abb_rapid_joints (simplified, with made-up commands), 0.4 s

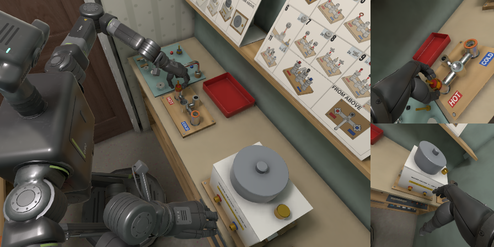R joints 89 82 -59 138 -102 87 -125, 361 -293 237, 0 0 -100, 100 0 0, 96, tips 15 -12 123, 21 106 124, 4 106 125, -13 107 122, -28 104 102. L joints 103 81 -108 128 56 -58 55, 422 316 99, -1 0 -100, -100 5 1, 36, tips 15 -21 124, 24 -72 125, 6 -72 125, -10 -40 66, -21 -39 59. Torso joints 256. Base. Camera 347 -406 834, 8 56 -82, 99 -17 -2
T_ROB_R: MoveAbsJ [88.6,81.9,-59.2,138.3,-101.9,86.6,-124.7], v10, fine, tool0;
T_ROB_R: g_MoveTo 96.0;
T_ROB_R: Set_thumb [14.9,-12.1,123.1];
T_ROB_R: Set_index [21.1,105.7,124.2];
T_ROB_R: Set_middle [4.0,106.3,125.3];
T_ROB_R: Set_ring [-12.5,106.7,121.6];
T_ROB_R: Set_little [-28.2,104.4,102.2];
T_ROB_L: MoveAbsJ [103.1,80.7,-107.7,127.9,56.2,-57.7,55.0], v10, fine, tool0;
T_ROB_L: g_MoveTo 36.2;
T_ROB_L: Set_thumb [15.4,-20.8,124.2];
T_ROB_L: Set_index [24.0,-72.2,125.4];
T_ROB_L: Set_middle [6.2,-71.9,125.4];
T_ROB_L: Set_ring [-10.2,-40.0,65.9];
T_ROB_L: Set_little [-21.4,-38.9,59.2];
Set_torso [255.6];
Set_base [0.0,0.0,0.0];

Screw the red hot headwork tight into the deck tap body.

T_ROB_R: Set_thumb [14.9,-12.0,123.1];
T_ROB_L: MoveAbsJ [101.7,64.1,-106.7,127.6,52.4,-93.6,111.9], v200, fine, tool0;
T_ROB_L: g_MoveTo 36.6;
T_ROB_L: Set_thumb [15.2,-20.9,124.2];
T_ROB_L: Set_ring [-10.3,-39.9,65.6];
T_ROB_L: Set_little [-21.0,-39.0,59.1];
